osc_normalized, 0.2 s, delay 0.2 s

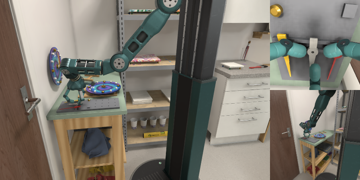R 481 -271 886, 9 -2 -100, 69 73 5, 30, tips 0 -24 136, 20 12 136, -20 12 136. Base. Camera 582 684 1330, -41 -83 -38, -89 45 0

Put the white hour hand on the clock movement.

[0.001, -0.002, -0.007, 0.000, 0.000, 0.000, 0.64, 0.000, 0.017, 0.000, -0.007, -0.007, -0.001, 0.009, -0.007, -0.002, 0.000, 0.000, 0.000]
